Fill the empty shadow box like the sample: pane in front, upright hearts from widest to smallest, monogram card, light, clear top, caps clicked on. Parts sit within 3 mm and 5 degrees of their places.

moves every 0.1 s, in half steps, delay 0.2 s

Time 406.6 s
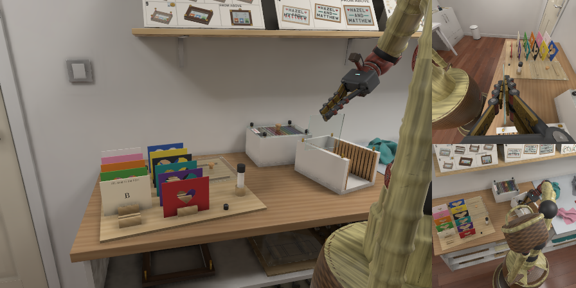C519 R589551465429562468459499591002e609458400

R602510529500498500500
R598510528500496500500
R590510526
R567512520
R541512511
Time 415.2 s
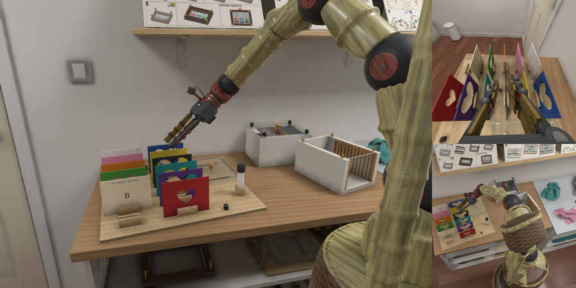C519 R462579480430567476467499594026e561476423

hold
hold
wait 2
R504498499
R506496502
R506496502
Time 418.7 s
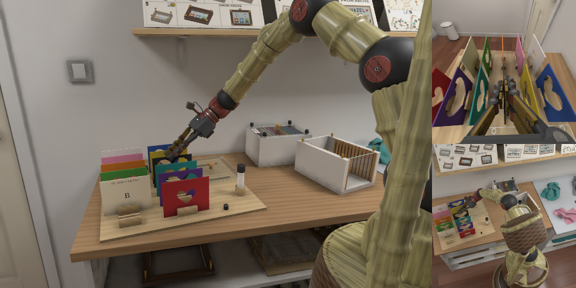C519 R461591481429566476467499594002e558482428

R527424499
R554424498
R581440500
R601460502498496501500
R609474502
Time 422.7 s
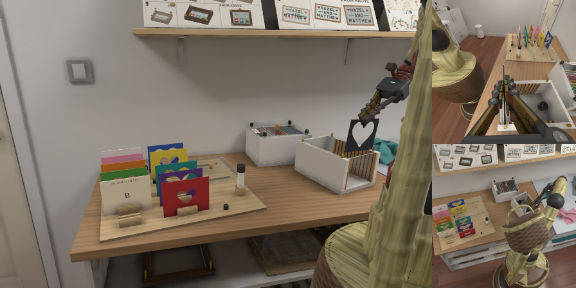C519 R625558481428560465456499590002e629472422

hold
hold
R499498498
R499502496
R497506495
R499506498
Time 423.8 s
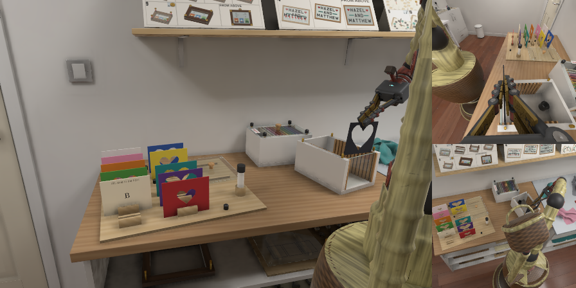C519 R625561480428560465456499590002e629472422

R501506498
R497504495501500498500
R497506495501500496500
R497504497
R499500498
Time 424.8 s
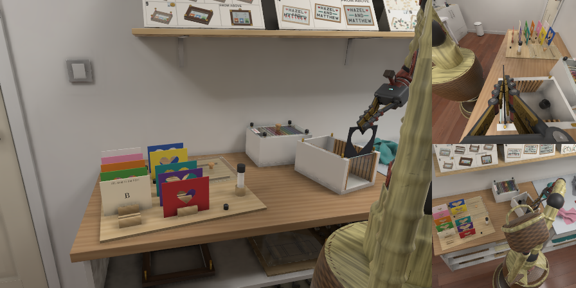C519 R625564480429562466456499590002e629473423

R491560494504500493500
R495566495
R497566495
R499554498501500498500
R499538498501500498510
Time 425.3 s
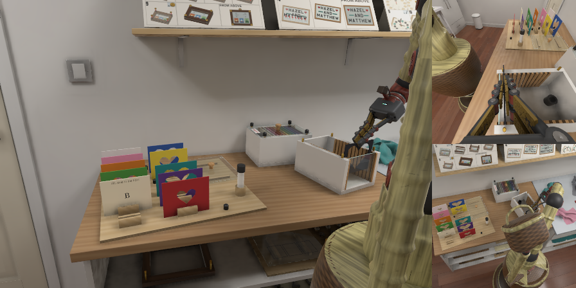C519 R623580480432566467455499590002e629475425

R499518496501500498507
hold
R501496498
hold
hold
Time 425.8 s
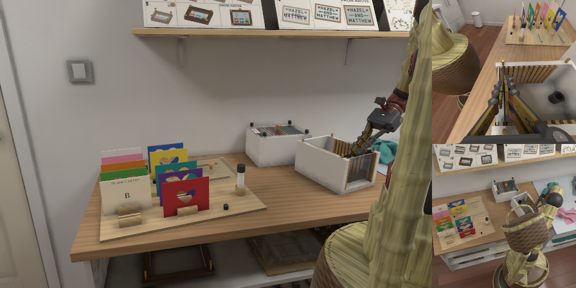C519 R623588480433566467455499590005e630479428

Re504494507
hold
hold
hold
R499470496
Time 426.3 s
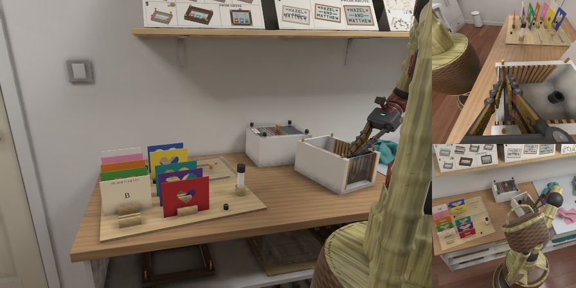C519 R623587480433566467455499590012e630478429

R491446494500500500513
R459444489
R422462482500502500500
R396480477
R391490476500504500500
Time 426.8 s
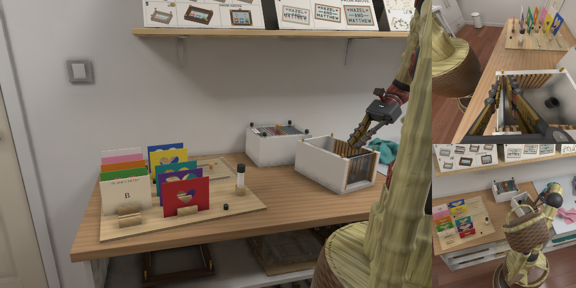C519 R618579478433567468456499590013e627474425

R390496478
R391498476
R389498475501502502500
R389498475501504502500
R389498475
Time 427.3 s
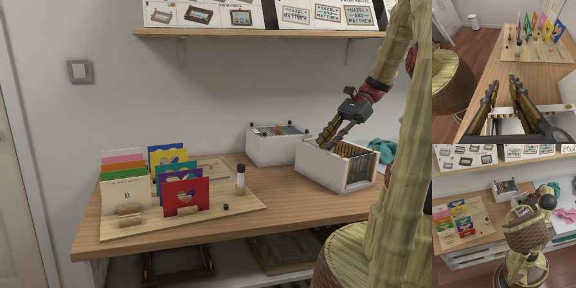C519 R589578473433567469457499590026e614467417

R389498475500504500500
R388498477
R389498475499504502500
R389498475501504502500
R389498475501504502500
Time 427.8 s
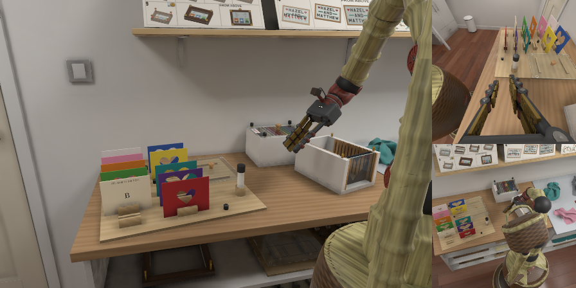C519 R560578467432567470459499591026e603463410

R391496476501504502500
R390498478499504502500
R390498478499504502500
R388498477501504502500
R390496478501504502500
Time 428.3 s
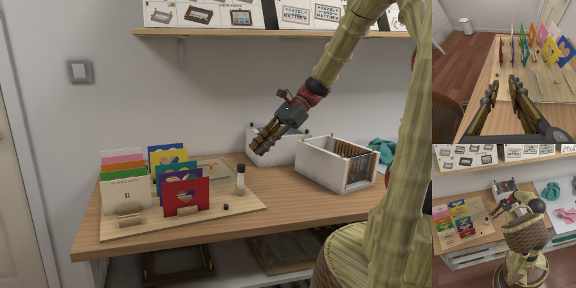C519 R531579461431567472462500592026e593462405

R391496476501504502500
R390498478499504502500
R390498478499504502500
R390498478501504502500
R392496478501504502500
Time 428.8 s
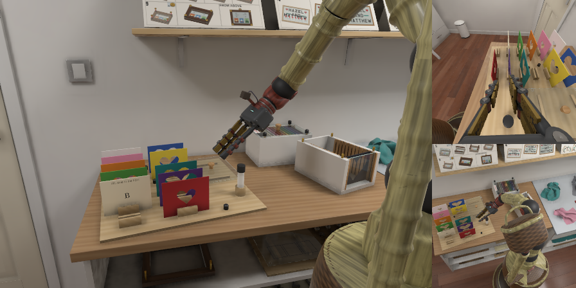C519 R502579455430567473464500593026e584462403

R398498478
R408498482499504502500
R429502486
R453504492
R478502496501502502500
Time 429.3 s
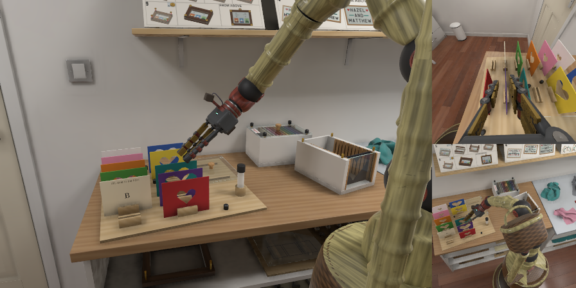C519 R476580450430567475466500594026e573464404

hold
hold
hold
hold
hold
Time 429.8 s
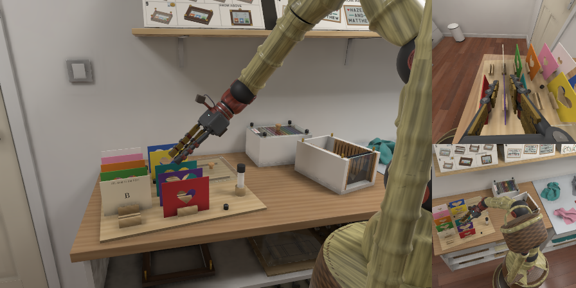C519 R471580449429566476467499594026e570465404

R504498501
hold
R504496501
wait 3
R504510499
R505526497
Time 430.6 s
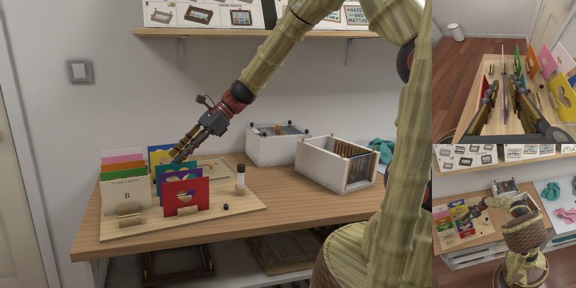C519 R471580450429566476467499594026e570466404

R505538497
R504540499
R504534499
R502524499
R502510499
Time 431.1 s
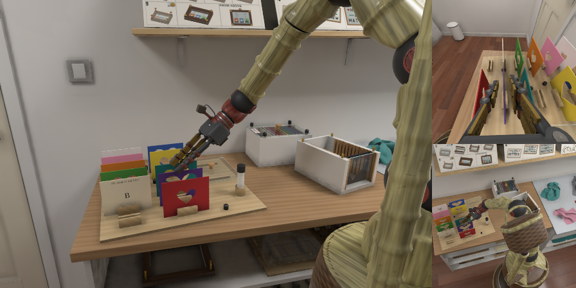C519 R472589450429566476467499594026e567468408

hold
hold
R504496499500500500474
hold
hold
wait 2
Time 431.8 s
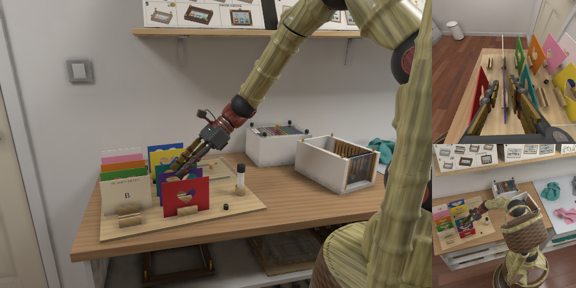C519 R472592449429566476467499594026e566470409

hold
hold
hold
hold
hold
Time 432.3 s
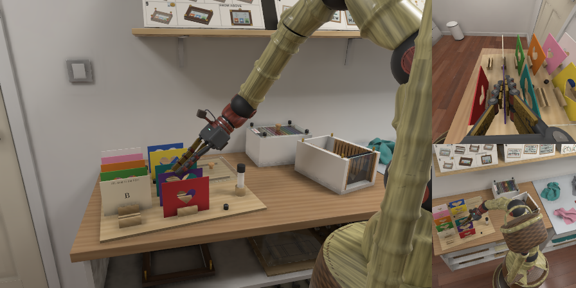C519 R472592449429566476467499594003e566470409

hold
hold
hold
R502470499
R504442499
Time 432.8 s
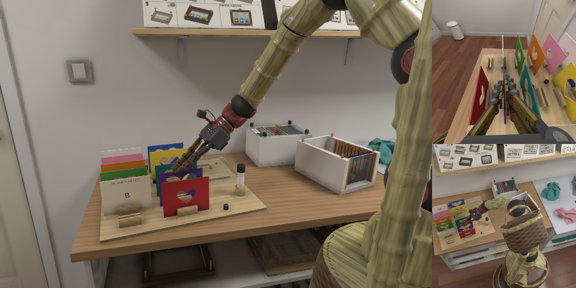C519 R472592449429566476467499594002e566470409

R518414503
R537406508
R564416515499498502500
R588434519
R600448522498496501500
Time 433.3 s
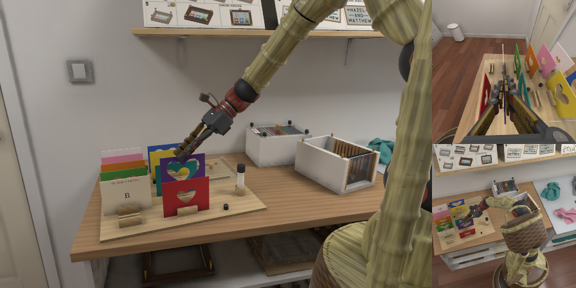C519 R475577450429566476467499595002e573464402

R602450522
R602452522498496499500
R604454523
R606460523498496501500
R607464524
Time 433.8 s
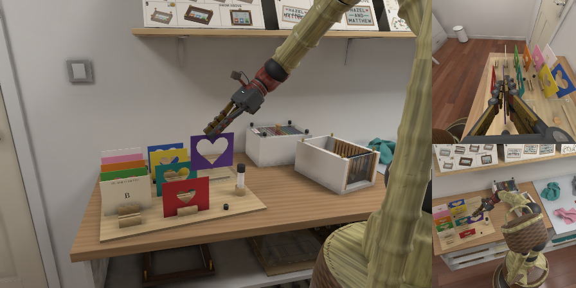C519 R499562456428565475466499594002e586458395

R609470524500496500500
R609474524500496500500
R609480524
R611486525498496499500
R611492525498494499500
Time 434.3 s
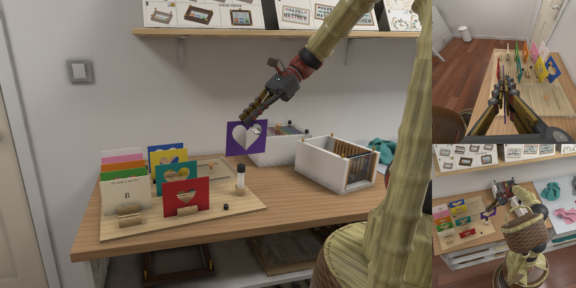C519 R527554462428564473464498593002e594456392

R611496525
R612502523499496502500
R612504523499496502500
R612506523
R611506525498496499500
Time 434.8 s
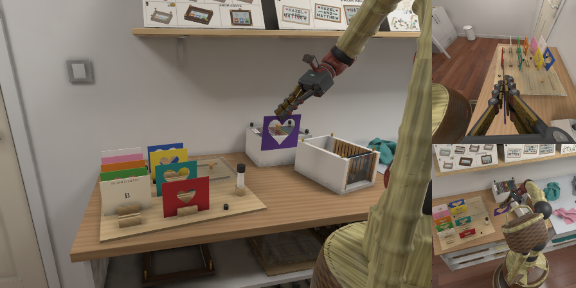C519 R555552469428563471461498592002e600457397

R610508522
R610508522500496500500
R610506522499496502500
R610504522499496502500
R609506524500496500500
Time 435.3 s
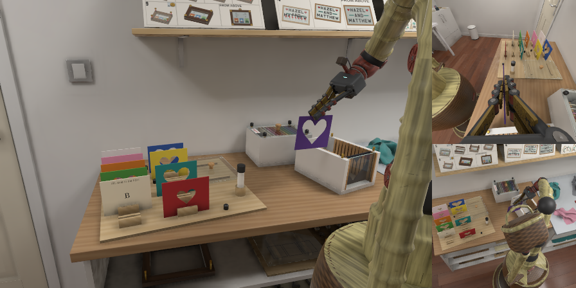C519 R584554475428562469459499591002e609461408

R608506522500496500500
R604506521
R596506519500498500500
R573510515500496500500
R546512508
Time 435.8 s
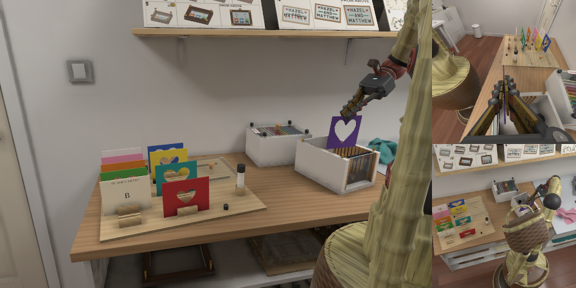C519 R613556481428561467457498590002e622468419

R518508501
R505500497500500500500
hold
hold
hold
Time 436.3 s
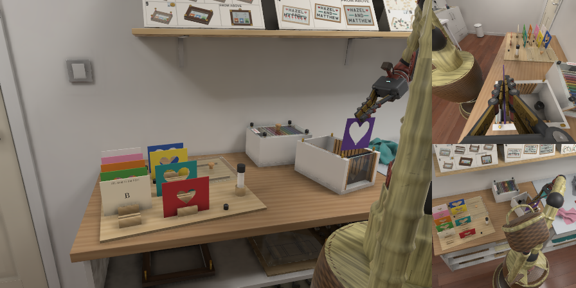C519 R624558484429561465455499590002e628472423

hold
hold
R497496495
hold
hold
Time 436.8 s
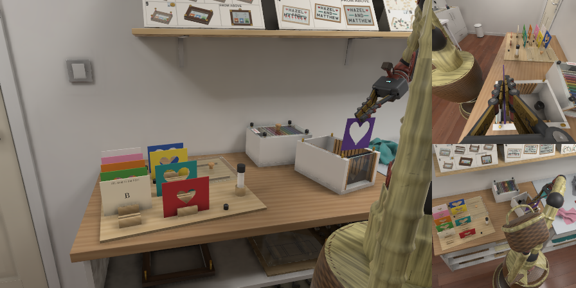C519 R624558484428561465456499590002e628472424

R499498498
hold
R499500498
R499502498
R499506496
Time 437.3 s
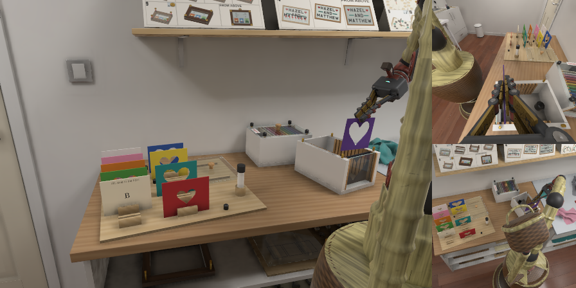C519 R623558484428561465456499590002e628472424

R499506496
R499506498
R501506498
R501506498
R502506499
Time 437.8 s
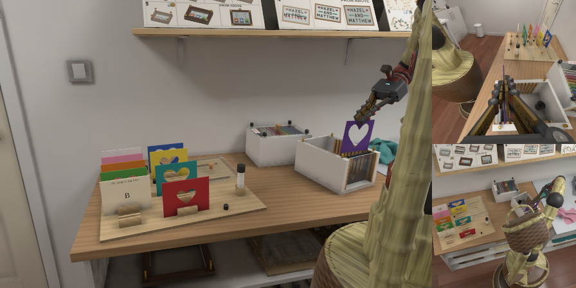C519 R623560484428561465456499590002e628473424

R502506499
R501506498501500498500
R499506496
R497506495503500497500
R499504496
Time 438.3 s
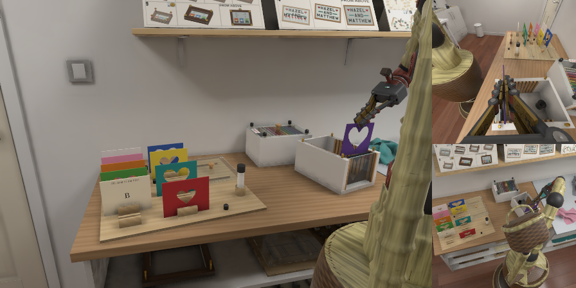C519 R624563484429561465456499590002e629474425

R499500498
hold
hold
hold
R497516495503500495500
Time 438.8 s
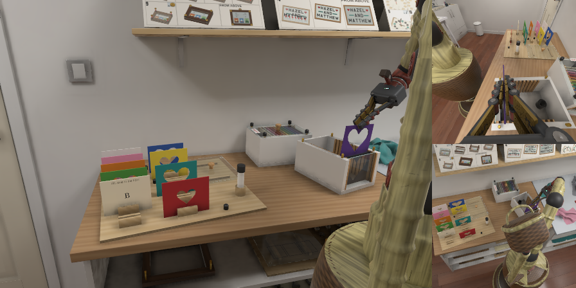C519 R623564484429562466456498590002e629474425

R491536494504500491500
R491552494504500491500
R493560494504500493500
R495566495
R497566497
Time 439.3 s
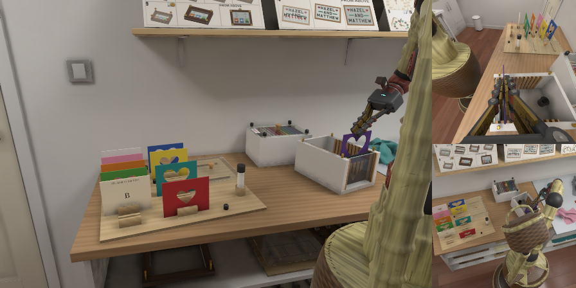C519 R622573483432566467455499589002e628474425

R499554498
R499538498501500498510
R499518496501500498507
hold
hold
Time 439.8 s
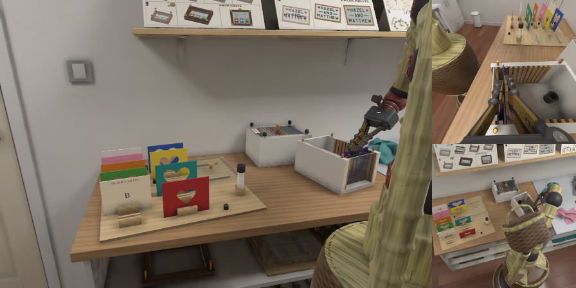C519 R622587483433566467455499589002e630479430

hold
hold
hold
hold
R499472498
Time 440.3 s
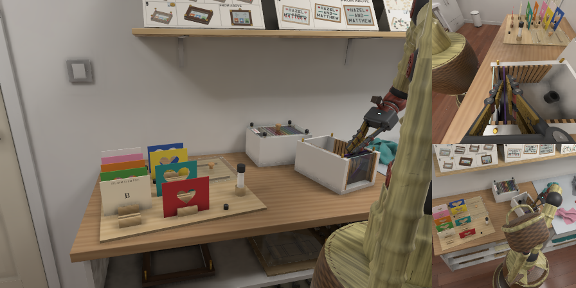C519 R622587483433567468455499590012e630479430

R492448498500500500513
R460446504
R421466508500502500500
R397484514
R392492517500502500500
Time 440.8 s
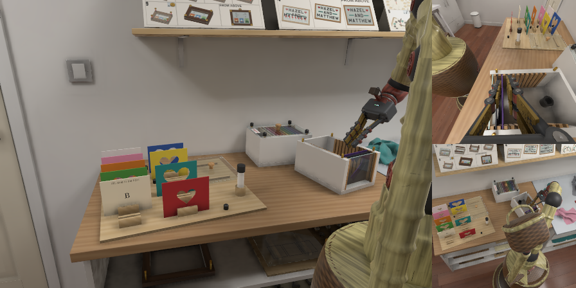C519 R617579484433567468456499590013e627476427

R393498515499504502500
R393498515
R391496515
R391496515502504501500
R391498515
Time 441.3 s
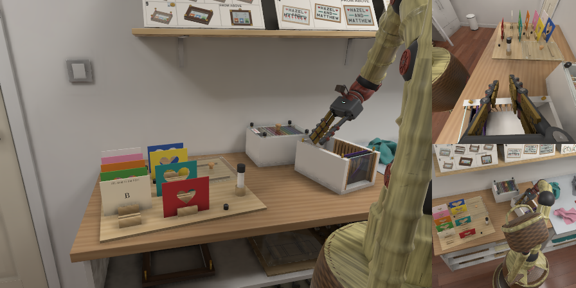C519 R589578489432567468457499590026e615473427

R391498515
R390498517501504502500
R390498517
R392496517499504502500
R392496517500504500500
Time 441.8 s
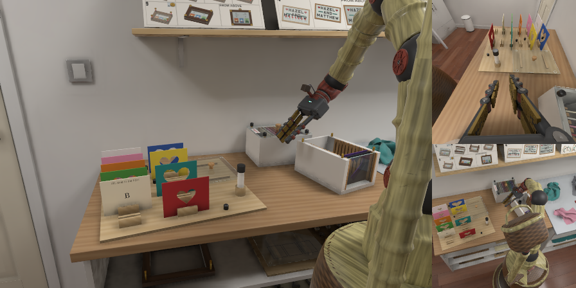C519 R560579493432567470459499591026e603472428

R390498517502504501500
R390498517501504502500
R390496517501504502500
R393498515
R390498517502504501500
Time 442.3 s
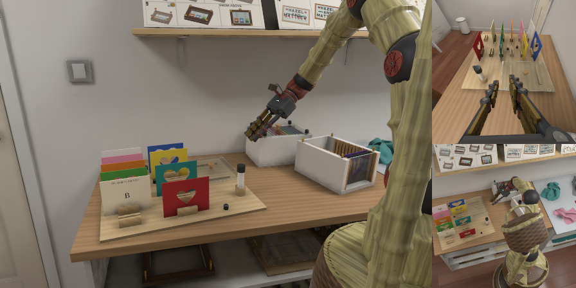C519 R532579498431566471461500592026e591474431

R392498517
R390496517501504502500
R392498517501504502500
R392498517501506502500
R392498517
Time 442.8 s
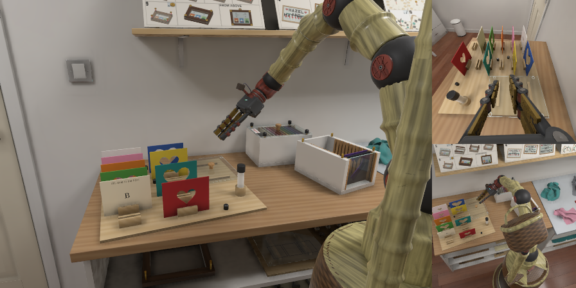C519 R503579503431567472462499593026e579478435

R392498517
R392496517499504502500
R394498518
R394498518501504502500
R400498517
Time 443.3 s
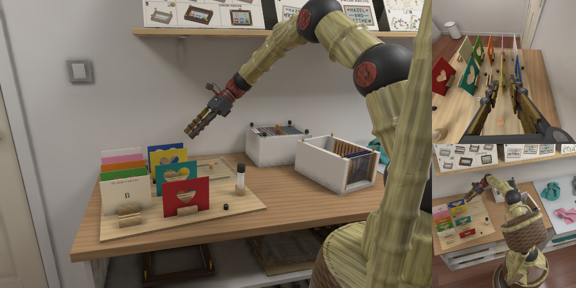C519 R474579507430566473464500593026e565486440

R411496516501504502500
R432498513
R454500509501504502500
R478500505
hold
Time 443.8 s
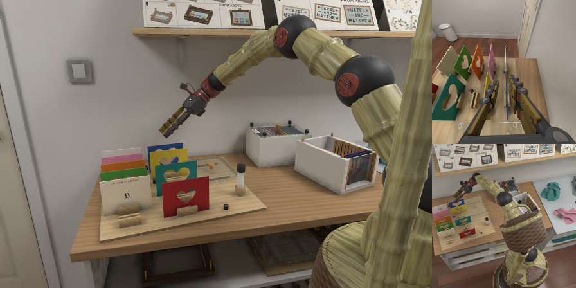C519 R451579511430566475466500594026e553496444

hold
hold
hold
hold
R504498501
R506496502
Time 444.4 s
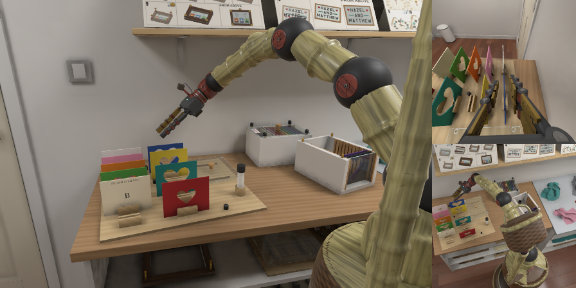C519 R449580512429566476467499594026e551497444

hold
hold
hold
R503512497
R503526497
R503540497
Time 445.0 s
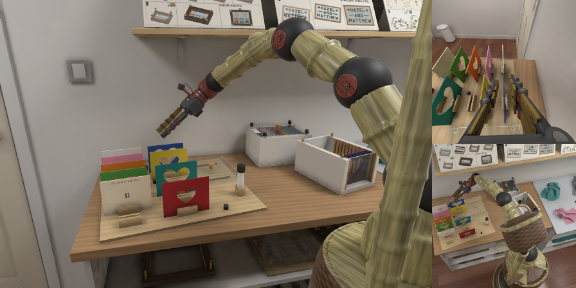C519 R450580512429566476467499594026e551497444

R502542499
R502536499
R502524499
hold
hold
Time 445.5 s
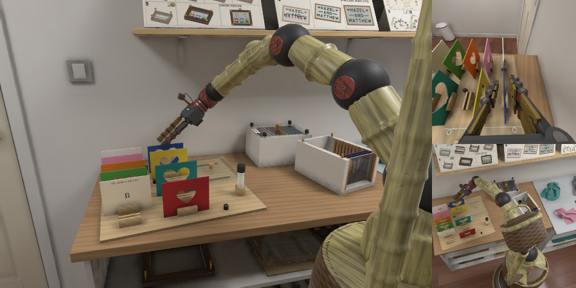C519 R450590512429566476467499594026e550501446

R504496499
R504498499500500500474
hold
R502496499
hold
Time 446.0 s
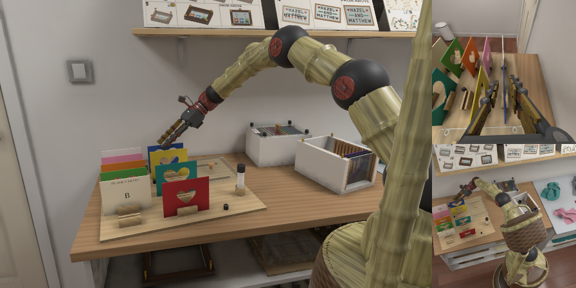C519 R450591512429566476467499594026e550502447

hold
hold
hold
hold
hold
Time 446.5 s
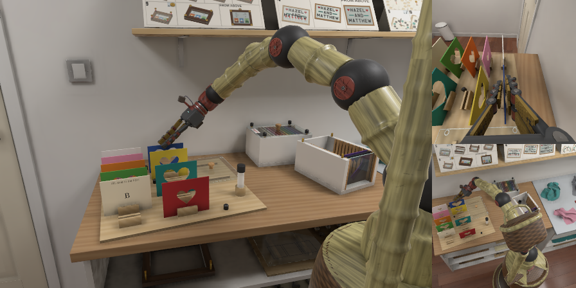C519 R450591512429566476467499594003e550502447

hold
hold
hold
hold
hold
